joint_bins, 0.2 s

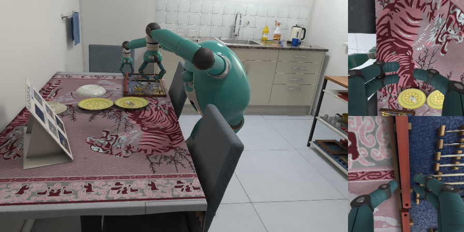R joints 75 92 -85 34 -56 75 -33, 398 -755 49, -2 -1 -100, -99 16 2, 29, tips 0 -24 145, 12 22 147, -12 22 147. L joints 117 83 -62 114 -67 104 57, 430 241 289, 0 0 -100, 100 -9 0, 21, tips 0 20 130, 12 -18 130, -12 -18 130. Torso joints 396. Base. Camera 764 1621 690, -29 -88 -38, -95 29 6

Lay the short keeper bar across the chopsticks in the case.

123 123 128 124 131 125 126 61 128 128 128 128 128 128 128 128 128 128 128 128 128 128 128 128 44 128 128 128 128 128 128 128 128 128 128 128 128 128
